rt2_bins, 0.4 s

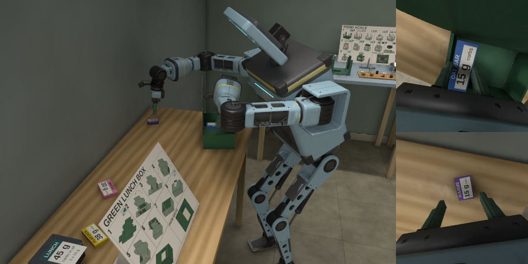R 570 -459 85, 17 -3 -99, -20 -98 0, 72. L 327 -124 125, 20 -6 -98, -34 -94 -2, 41. Base. Camera 864 1210 904, -27 -82 -50, -95 32 -2

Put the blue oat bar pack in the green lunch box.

0 128 128 128 128 128 128 88 127 126 127 128 128 128 172 128 128 128
